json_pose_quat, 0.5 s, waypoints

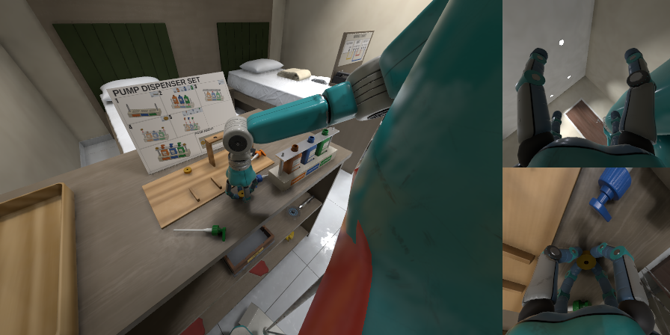R 363 -317 797, -1 -1 -100, -89 46 0, 21, tips 0 -17 122, 17 0 121, 0 17 122, -17 0 121. L 229 105 1491, -71 -41 57, -59 79 -17, 126, tips 0 73 123, 73 0 123, 0 -73 123, -73 0 123. Base. Head -52 41. Camera 128 -66 1211, 46 -59 -66, -78 -62 0
{"right": {"position": [0.363, -0.317, 0.797], "rotation": [0.006, 0.519, -0.855, 0.004], "gripper": 0.021, "thumb": [0.000, -0.017, 0.122], "index": [0.017, 0.000, 0.121], "middle": [0.000, 0.017, 0.122], "ring": [-0.017, 0.000, 0.121]}, "left": {"position": [0.229, 0.105, 1.491], "rotation": [0.827, 0.071, -0.459, 0.318], "gripper": 0.126, "thumb": [0.000, 0.073, 0.123], "index": [0.073, 0.000, 0.123], "middle": [0.000, -0.073, 0.123], "ring": [-0.073, 0.000, 0.123]}, "base": [0.000, 0.000, 0.000], "head": [-0.902, 0.722]}

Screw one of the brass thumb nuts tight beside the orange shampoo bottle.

{"right": {"position": [0.350, -0.346, 0.952], "rotation": [0.002, 0.581, -0.814, 0.006], "gripper": 0.006, "thumb": [0.000, 0.003, 0.111], "index": [-0.010, 0.000, 0.104], "middle": [0.000, -0.011, 0.104], "ring": [0.010, 0.000, 0.104]}, "left": {"position": [0.229, 0.105, 1.492]}, "head": [-0.900, 0.721]}
